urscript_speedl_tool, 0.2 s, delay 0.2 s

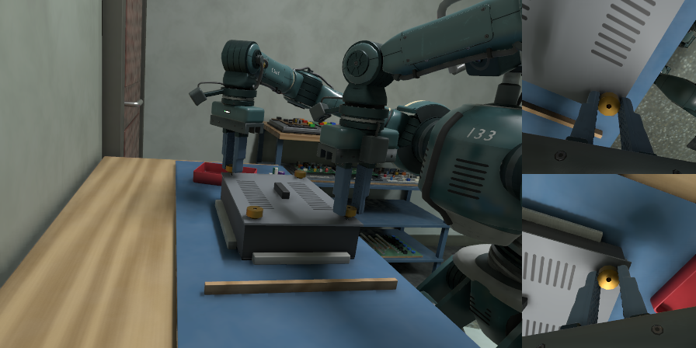R -40 178 764, 0 100 1, -68 -1 73, 22. L 153 178 565, 1 100 0, 90 -1 43, 23. Base. Camera 272, 2 24 97, 100 -10 0

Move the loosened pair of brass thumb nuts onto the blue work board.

speedl(in_tool([0.000, 0.000, 0.000, 0.00, 0.00, 0.00]), a=5) # right
rq_move(254) # right
speedl(in_tool([-0.001, 0.001, -0.005, 0.00, 0.00, 0.00]), a=5) # left
rq_move(255) # left
set_base([0.000, 0.000, 0.00])
